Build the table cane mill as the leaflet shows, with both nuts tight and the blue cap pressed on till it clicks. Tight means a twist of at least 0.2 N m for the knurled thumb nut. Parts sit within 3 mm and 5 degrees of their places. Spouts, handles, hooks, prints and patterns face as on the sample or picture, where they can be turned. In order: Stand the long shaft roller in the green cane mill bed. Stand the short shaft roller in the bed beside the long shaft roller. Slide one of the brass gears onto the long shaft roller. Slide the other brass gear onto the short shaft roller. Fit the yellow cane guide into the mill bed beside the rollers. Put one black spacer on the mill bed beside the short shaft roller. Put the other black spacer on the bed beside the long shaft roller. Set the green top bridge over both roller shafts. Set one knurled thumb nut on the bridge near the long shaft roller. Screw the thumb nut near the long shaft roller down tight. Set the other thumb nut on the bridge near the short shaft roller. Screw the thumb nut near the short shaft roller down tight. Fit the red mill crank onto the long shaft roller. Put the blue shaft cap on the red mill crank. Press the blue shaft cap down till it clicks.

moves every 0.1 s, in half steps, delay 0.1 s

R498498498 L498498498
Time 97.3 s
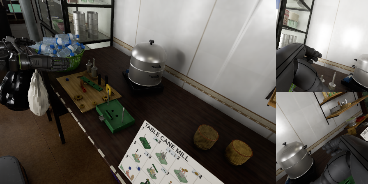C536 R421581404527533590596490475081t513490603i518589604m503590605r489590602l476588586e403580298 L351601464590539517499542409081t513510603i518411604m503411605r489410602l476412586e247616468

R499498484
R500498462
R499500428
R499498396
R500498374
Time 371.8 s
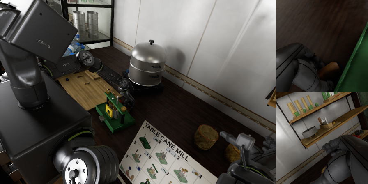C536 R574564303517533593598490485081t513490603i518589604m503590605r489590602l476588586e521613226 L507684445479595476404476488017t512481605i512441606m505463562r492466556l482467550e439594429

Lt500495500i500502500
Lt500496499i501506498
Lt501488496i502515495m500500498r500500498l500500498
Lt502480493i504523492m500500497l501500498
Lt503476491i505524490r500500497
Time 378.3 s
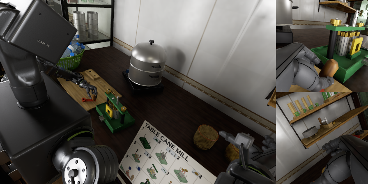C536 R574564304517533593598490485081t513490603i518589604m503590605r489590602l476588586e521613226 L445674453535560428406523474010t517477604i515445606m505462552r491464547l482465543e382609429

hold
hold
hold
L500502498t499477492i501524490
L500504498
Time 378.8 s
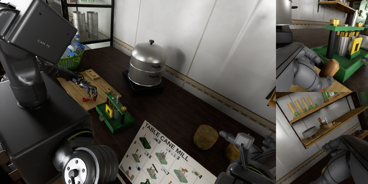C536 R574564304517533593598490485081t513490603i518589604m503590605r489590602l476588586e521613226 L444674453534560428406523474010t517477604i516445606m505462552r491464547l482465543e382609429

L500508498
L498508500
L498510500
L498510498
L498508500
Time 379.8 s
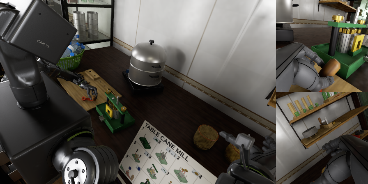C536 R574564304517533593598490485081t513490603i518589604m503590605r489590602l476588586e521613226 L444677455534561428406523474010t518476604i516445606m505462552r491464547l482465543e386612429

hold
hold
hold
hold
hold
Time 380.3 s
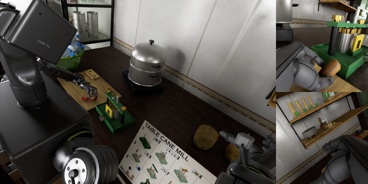C536 R574564304517533593598490485081t513490603i518589604m503590605r489590602l476588586e521613226 L444677454534561428406523474010t517476604i516445606m505462552r491464547l482465543e385612429

L498498500498500502500t497483494i500521492
L498496502499500508500t497486496i500518494
L500492504497500514500t497488497i500515495
L500492506495500520500t498489497i502513496
L500490506493500522500t498490497i501512496
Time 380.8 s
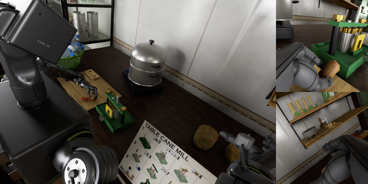C536 R574564304517533593598490485081t513490603i518589604m503590605r489590602l476588586e521613226 L444676455529562427405515474011t514477605i513445606m506462552r491464547l482465543e385610429

L498490506493500522500t499491498i501511497
L498490506495500520500i501510498
L500490504499500514500i501509498
L500494502499500508500t502491498i501508498
Lt503491498m500500501
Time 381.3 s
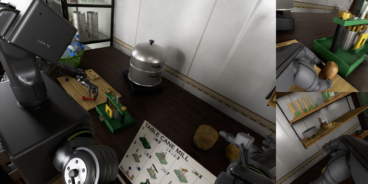C536 R574564304517533593598490485081t513490603i518589604m503590605r489590602l476588586e521613226 L444675456521563425404501474012t511478605i512445606m506462552r491464547l482465543e386606431

Ll500500501
hold
Lt503492498r500500501
Lt502494499i501506499
Lt500498500i500502500r500500499
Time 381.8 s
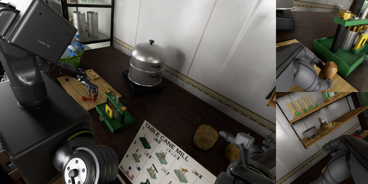C536 R574564304517533593598490485081t513490603i518589604m503590605r489590602l476588586e521613226 L444675456521562425404501474012t512479605i512445606m506462553r491464548l481465543e386607431

Lt500501500i500499500r500500499
hold
Lt500502500i500499500
Lt500503500i500498500
Lt500505500i500494500m500500501r500500501
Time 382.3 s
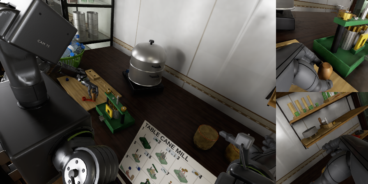C536 R574564304517533593598490485081t513490603i518589604m503590605r489590602l476588586e521613226 L444674456521562425404501474016t512481605i512443606m506462553r492464547l481465543e386606431

Lt500506500i500492500m500502503r500502503l501502502
Lt501504500m500500505r500502505l500501502
Li500497499m500500505r500501503l500501504
Lm500500505r500500502l500501503
Lm500501504r500500502l500500502
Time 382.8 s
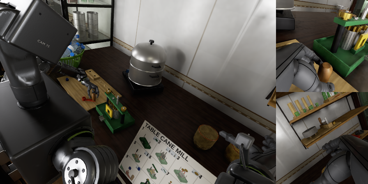C536 R574564304517533593598490485081t513490603i518589604m503590605r489590602l476588586e521613226 L444674456521562425404501474024t512486605i512435605m506463559r492466551l481467547e386606431

Lm500500503l500500501
Lr500500502l501500501
Lr500500502l501500501
hold
Lr500500502l500500501
Lr500500501
L500496498
L500480498
L498460498502498500500
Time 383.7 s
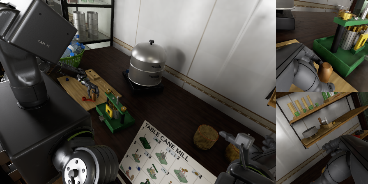C536 R574564304517533593598490485081t513490603i518589604m503590605r489590602l476588586e521613226 L444674456521562425404501474025t512486605i512435605m506463562r492466555l482467550e386606431

L496446498504490500500
L492442499508482497500
L488456499510472495500
L486470497512464495500
L486482497514460495500
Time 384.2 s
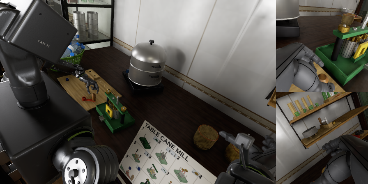C536 R574564304517533593598490485081t513490603i518589604m503590605r489590602l476588586e521613226 L444665456528565430406503465025t512486605i512435605m506463562r492466555l482467550e375599428

L486486497514458495500
L486488497514458493500
L486488497514458493500
L486488497516458495500
L486490497516458499500
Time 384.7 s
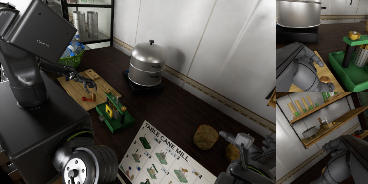C536 R574564304517533593598490485081t513490603i518589604m503590605r489590602l476588586e521613226 L442662457551570450422511438025t512486605i512435605m506463562r492466555l482467550e360595420

L486492497514458501500
L488492495512458505500
L488494495511462509500
L488496497509466511500
L490498497507468516500
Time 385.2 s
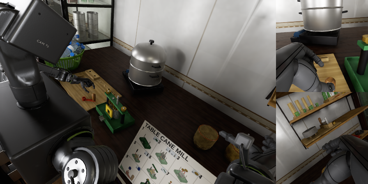C536 R574564304517533593598490485081t513490603i518589604m503590605r489590602l476588586e521613226 L439660457561576478448518417025t512486605i512435605m506463562r492466555l482467550e350591410

L492502495505468522500
L494504492506468524500
L494504494504470528500
L494504496502470530500
L496504498498472534500
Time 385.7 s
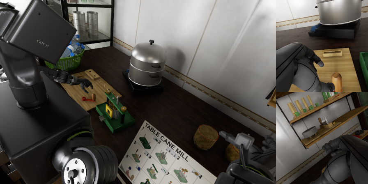C536 R574564304517533593598490485081t513490603i518589604m503590605r489590602l476588586e521613226 L437661457552585494464515408025t512486605i512435605m506463562r492466555l482467550e347593407

L496506498498474536500
L496508496496478536500
L496510496496478536500
L496508496496478536500
L496508496496476536500
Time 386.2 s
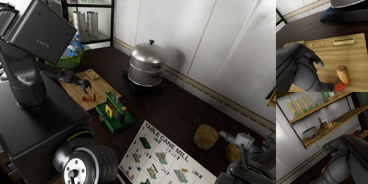C536 R574564304517533593598490485081t513490603i518589604m503590605r489590602l476588586e521613226 L435663457528596500480506402025t512486605i512435605m506463562r492466555l482467550e352592413

L496508498496476534500
L496508498496478532500
L498506498498484526500
L498504498499490518500
hold
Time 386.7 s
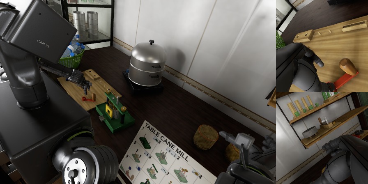C536 R574564304517533593598490485081t513490603i518589604m503590605r489590602l476588586e521613226 L433665456502600500497500400025t512486605i512435605m506463562r492466555l482467550e364590423

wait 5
L498500500
hold
hold
L500500498
hold
hold
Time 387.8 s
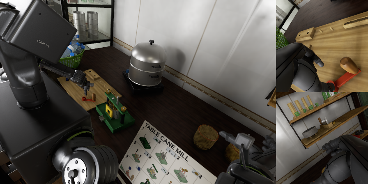C536 R574564304517533593598490485081t513490603i518589604m503590605r489590602l476588586e521613226 L433666456499600500498500400025t512486605i512435605m506463562r492466555l482467550e364590423

Li500499501
Lt500505500i501494501m499500508
Lt500513501i504485501m499492526
Lt500520499i505481499m499468539
Lt500519498i503484498m500455533
Li502490498m501461515
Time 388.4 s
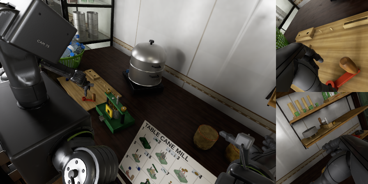C536 R574564304517533593598490485081t513490603i518589604m503590605r489590602l476588586e521613226 L433666456499600500498500400058t512502605i517417606m504445598r492466555l482467550e364590423

Li503496499m501476502
Lm501488499
hold
L498504500t500496501i501504501m500507500
L498514500500498500500t500490501i500510501m500512500
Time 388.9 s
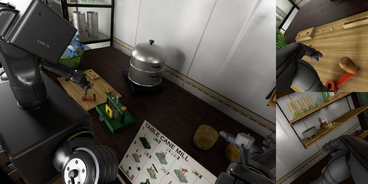C536 R574564304517533593598490485081t513490603i518589604m503590605r489590602l476588586e521613226 L433666456499600500498500400081t512510603i520411604m505411605r492466555l482467550e364590423

L498522500t500486501i500511500m500512500
L498528498t500487500i500508499m500512500
L500530498t500489500i500508499m500512500
L500530498498500498500t500488500i500512500m500512500
L498528500t500487500i500512500m500511500
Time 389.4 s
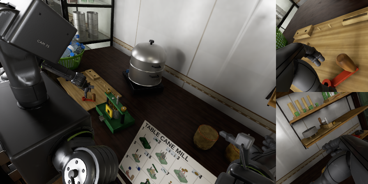C536 R574564304517533593598490485081t513490603i518589604m503590605r489590602l476588586e521613226 L433671456499600500499500400050t512492605i520428605m505432605r492466555l482467550e367591425

L498526498i500511500m500505500
L498526498t500497500i500505500m500504500
L500522498t500501500i500501500m500501500e508512503
L500520500t500496499i500502499m500504499r500500499e504514502
L498518500t500499500i500501500m500501500r500500501
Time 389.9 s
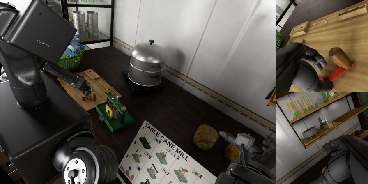C536 R574564304517533593598490485081t513490603i518589604m503590605r489590602l476588586e521613226 L433677456500600499499499400030t512483605i520439605m505440605r492466555l482467550e369592426

L498518500t500498500i500501500m500501500r499500500
L500516498t501494499i500503500m500503499r500500498l500500499
L500514498t500499500i500501500m500499500r501500500l500501500
L498512498t500501500r500500501
L498510500r500500501
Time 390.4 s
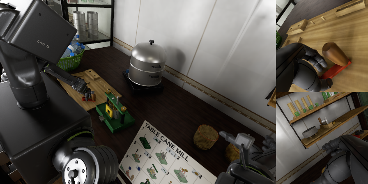C536 R574564304517533593598490485081t513490603i518589604m503590605r489590602l476588586e521613226 L433681456500600499499499400023t513478604i520442605m505442605r492466555l482467549e370595426

L498510500i500499500
L498508498
hold
hold
hold
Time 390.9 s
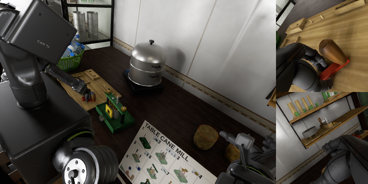C536 R574564304517533593598490485081t513490603i518589604m503590605r489590602l476588586e521613226 L433683456500600500499500400027t513480604i520441605m505441605r492466555l482468550e371595427

Lt500496500i500504500m500505500
hold
Li500504500
Lt500496500i500504500m500505500
Li500504500
Lt500496500i500505500m499500500
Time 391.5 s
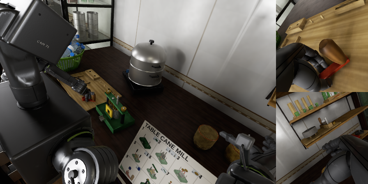C536 R574564304517533593598490485081t513490603i518589604m503590605r489590602l476588586e521613226 L433683456500600500499500400019t513477604i520445605m505446605r492466555l482468550e371595427

Lt500496500i500505500m500498500
Lt500501500i500505500
L500504500t500494498i499503499m500503499
Lt502481493i498509496m500510496r500500498l501499499
Lt504469486i498514494m499515493l501499498
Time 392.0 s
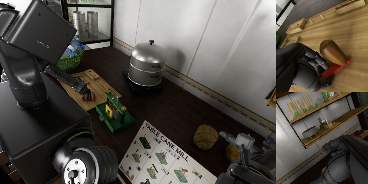C536 R574564304517533593598490485081t513490603i518589604m503590605r489590602l476588586e521613226 L433682457500600500499500400014t512475604i520449606m505447605r492466555l482468550e371595427

Lt505468484i498517493m499515493r500500497
Lm499515493l500500498
L498502498r500500498l500500498
Lr500500498
Lr500500498l500499498
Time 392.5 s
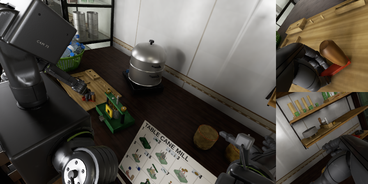C536 R574564304517533593598490485081t513490603i518589604m503590605r489590602l476588586e521613226 L433683457500600500499500400011t512473604i522450605m505449604r492466552l482467546e371595427

hold
Lr500500498l500499498
L500500498
L500494498
L500488498t506469484i495516493r500499498l500499499
L500478498
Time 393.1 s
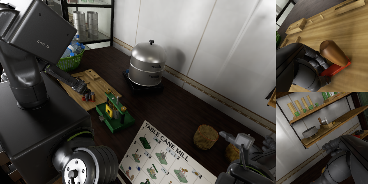C536 R574564304517533593598490485081t513490603i518589604m503590605r489590602l476588586e521613226 L433682456500600500499500400011t512472604i522450605m505448605r492466549l482465544e371595427

L498474498
L498470498
L498474498t503469484r499499499
L500482500
hold
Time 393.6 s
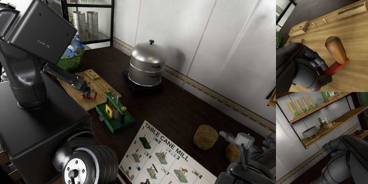C536 R574564304517533593598490485081t513490603i518589604m503590605r489590602l476588586e521613226 L433677456500600499499499400011t515473604i518449605m505450604r491465547l482465543e368594425

hold
hold
L498496498502500496500
L498496498502500494500t501469484i499518492r500499500
L496494498503500490500
L496494498503500486500
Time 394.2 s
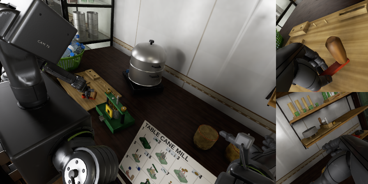C536 R574564304517533593598490485081t513490603i518589604m503590605r489590602l476588586e521613226 L433677457502600500499500400011t514473604i520449605m505450604r491464547l482464543e367594424

L496494496503500484500
L496494496503500482500
L496494498505500482500t503470485i497511496m499520490
L496496498505500484500t505480489m499511495
L498498498503500488500i498508497m500511495
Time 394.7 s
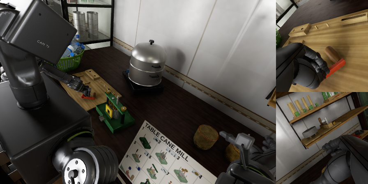C536 R574564304517533593598490485081t513490603i518589604m503590605r489590602l476588586e521613226 L433675456515599503499503400000t511459599i519459602m504456602r491464547l482464543e362594421

L498498498501500492500t501508505i500496503m502498503r500502508l501503507
Lt500513509i500497504m503494506
Li500498503m502495505
Lt500510504i499500500m501496502
Lt500505501i498504498m500499500
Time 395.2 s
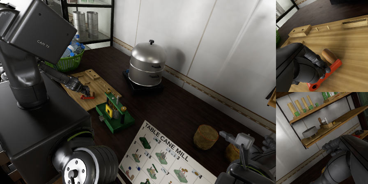C536 R574564304517533593598490485081t513490603i518589604m503590605r489590602l476588586e521613226 L433675456519598504499504400000t514454601i521456606m505460603r491466555l482468550e361594420

L496500502500494500500t499511502i500498499m500493501
L494500504498490500500t498521504i501489502m500486503
L491500509498484500500t498526504i501486501m500482503
L489498509498482500500i501486501
L489498511498480498500i500494500
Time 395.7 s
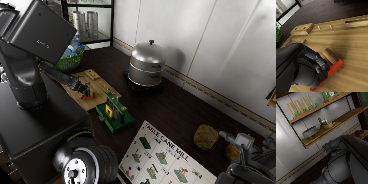C536 R574564304517533593598490485081t513490603i518589604m503590605r489590602l476588586e521613226 L432675457519598504506503400014t512473603i521446606m504446605r491466555l482468550e361594421

L491498509498482500500
L493500508498486500500i499500500m501500500
L494502506498490500500t501500501i499500499
L498510502
L500518500i499500499
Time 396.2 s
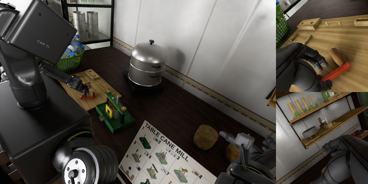C536 R574564304517533593598490485081t513490603i518589604m503590605r489590602l476588586e521613226 L430676459519598504517501402025t512480604i521442606m505442605r491466555l482468550e363594422

L502522500
L504524500
L504524500
L504520500
L502512500
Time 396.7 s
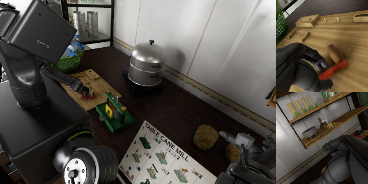C536 R574564304517533593598490485081t513490603i518589604m503590605r489590602l476588586e521613226 L431681460519598504518501402024t512479604i520442605m505442605r491466555l482468550e366596424

hold
hold
hold
Lt500497500i500503500m500504500
Lt500496500i500505500m500506500
Lt500496500
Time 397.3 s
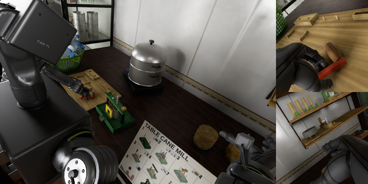C536 R574564304517533593598490485081t513490603i518589604m503590605r489590602l476588586e521613226 L432682460519598504518501402019t512477604i520445605m505446606r491466555l482468550e366596424

L498500498t500496500i500505500m500506500
Lt500496500i500505500m500506500
Lt500496500i500505500m500506500
Lt500496500i500505500m500506499
Lt500496500i500505500m500500499
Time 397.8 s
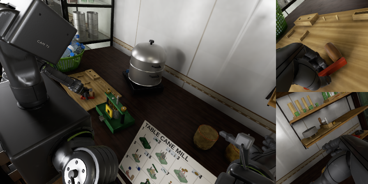C536 R574564304517533593598490485081t513490603i518589604m503590605r489590602l476588586e521613226 L431682460519598504518501402007t513472605i520452605m506453606r491466555l482468550e366596424

Lt500501500i500506500
Lt501491497i499504498m499506498
Lt503477491i497510495m499512495r500500498l500500498
Lt505466483i496514492m499516492
Lt505466482i497516492m499516491r500500498l501500498
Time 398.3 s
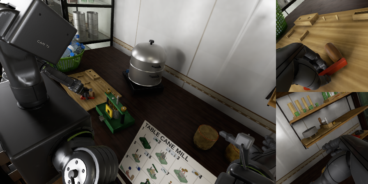C536 R574564304517533593598490485081t513490603i518589604m503590605r489590602l476588586e521613226 L431682460519598504518501402003t513470604i518454605m505455605r491466553l482467549e366596424

Li498517492m499517490r500500498l501499498
Lt504468482i501517492r500500498
Lr500500498l500500498
Lr500500498l500500498
hold
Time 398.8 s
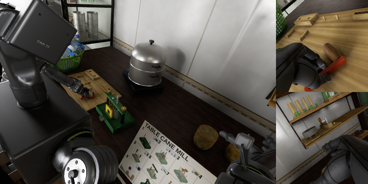C536 R574564304517533593598490485081t513490603i518589604m503590605r489590602l476588586e521613226 L431682460519598504518501402002t514470604i519454605m504456605r492466550l482467545e366596424

L500498500t502468482r500499498l500499498
L498492500
L498484500
L498476500i497516492r500499498l500499499
L500470498
L500468498
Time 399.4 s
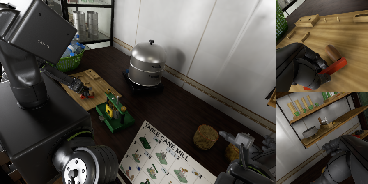C536 R574564304517533593598490485081t513490603i518589604m503590605r489590602l476588586e521613226 L431679460519598504518501402002t513470604i522455605m504455605r492465548l482465543e365595423

L500470498i494514493m499518489
L500478498
Lt506469483m499520487
Li501518491
hold
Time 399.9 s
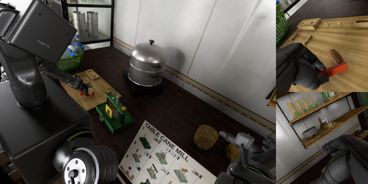C536 R574564304517533593598490485081t513490603i518589604m503590605r489590602l476588586e521613226 L432675460519598504518501402002t510469604i516454605m505454606r492464547l482465543e363594422

hold
L498492498506502496500i498516492
L498486496514508493500
L498478494521514489500
L498474494529520484500t507470484i500518492
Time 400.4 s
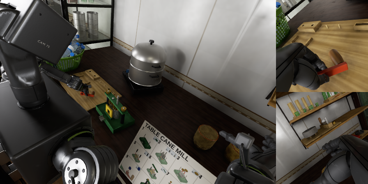C536 R574564304517533593598490485081t513490603i518589604m503590605r489590602l476588586e521613226 L432673460522597510514507401002t510469604i516453605m505454606r492464547l482465543e361594420

L497470492533522482500
L497468492535524480500
L499468492535524480500
L501468490535526482500
L503466488537526482500
